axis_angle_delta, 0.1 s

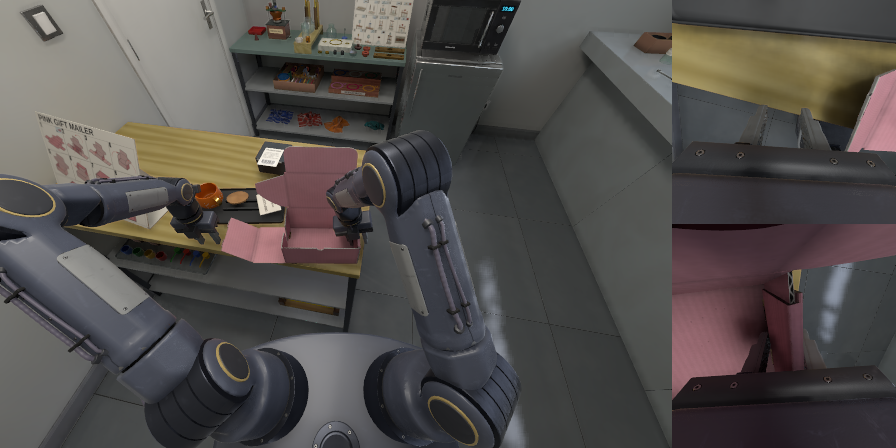R 471 -71 29, 0 -24 -97, 1 -97 24, 35. L 464 402 42, 0 0 -100, 1 -100 0, 40. Base. Head 0 54. Camera 44 2 716, 58 0 -81, 0 -100 0

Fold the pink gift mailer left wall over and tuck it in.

right position: 0.0 -0.2 -0.7; rotation: 0.10 0.84 -0.54 0.2; gripper: 3.5
left position: 0.1 -0.7 -0.1; rotation: -1.00 0.04 0.00 1.6
head: 0.0 -0.1
